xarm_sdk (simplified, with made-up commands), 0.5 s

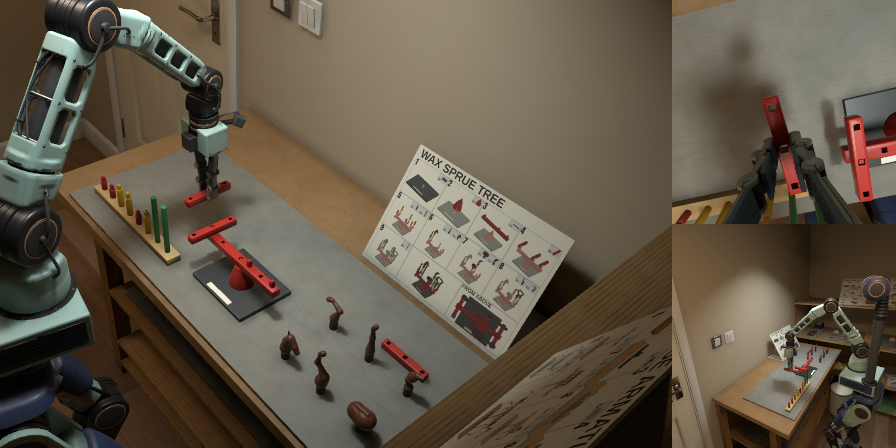R 467 219 136, 1 0 -100, 20 -98 0, 17. Base. Camera -69 -1048 1164, 45 63 -63, 85 -53 8
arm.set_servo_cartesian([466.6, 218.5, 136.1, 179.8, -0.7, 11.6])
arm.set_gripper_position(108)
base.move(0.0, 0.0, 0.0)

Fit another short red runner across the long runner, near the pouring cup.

arm.set_servo_cartesian([460.1, 100.4, 143.9, 179.6, -0.3, 10.2])
arm.set_gripper_position(0)
base.move(0.0, -0.1, 0.0)
